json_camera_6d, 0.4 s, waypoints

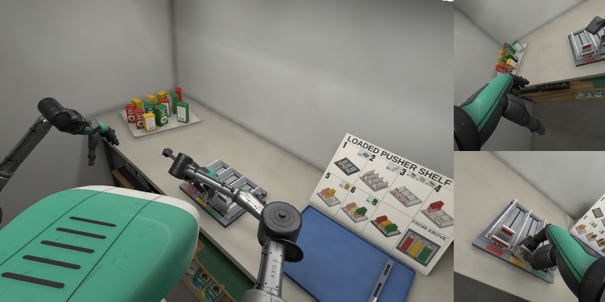R -86 140 966, -8 75 65, 72 -41 56, 0, tips 16 40 123, 18 54 126, 7 52 124, -10 43 56, -22 42 51. L -404 2 864, -6 80 60, -32 55 -77, 96, tips 15 12 123, 21 -106 124, 4 -106 125, -13 -107 122, -28 -104 102. Base. Camera 772, 6 -80 -60
{"right": {"position": [-0.086, 0.140, 0.966], "rotation": [-0.691, -0.514, 0.509, 0.719, -0.412, 0.560], "gripper": 0.000, "thumb": [0.016, 0.040, 0.123], "index": [0.018, 0.054, 0.126], "middle": [0.007, 0.052, 0.124], "ring": [-0.010, 0.043, 0.056], "little": [-0.022, 0.042, 0.051]}, "left": {"position": [-0.404, 0.002, 0.864], "rotation": [0.947, 0.234, -0.219, -0.315, 0.555, -0.770], "gripper": 0.096, "thumb": [0.015, 0.012, 0.123], "index": [0.021, -0.106, 0.124], "middle": [0.004, -0.106, 0.125], "ring": [-0.013, -0.107, 0.122], "little": [-0.028, -0.104, 0.102]}, "base": [0.000, 0.000, 0.000]}

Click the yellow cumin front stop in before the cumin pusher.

{"right": {"position": [-0.099, 0.139, 0.954], "rotation": [-0.698, -0.430, 0.573, 0.716, -0.413, 0.562], "gripper": 0.000, "thumb": [0.016, 0.054, 0.118], "index": [0.022, 0.045, 0.122], "middle": [0.006, 0.046, 0.122], "ring": [-0.010, 0.044, 0.055], "little": [-0.021, 0.041, 0.051]}, "left": {"position": [-0.404, 0.002, 0.864], "rotation": [0.947, 0.235, -0.219, -0.315, 0.554, -0.770], "gripper": 0.096, "thumb": [0.015, 0.012, 0.123], "index": [0.021, -0.106, 0.124], "middle": [0.004, -0.106, 0.125], "ring": [-0.013, -0.107, 0.122], "little": [-0.028, -0.104, 0.102]}, "base": [0.000, 0.000, 0.000]}
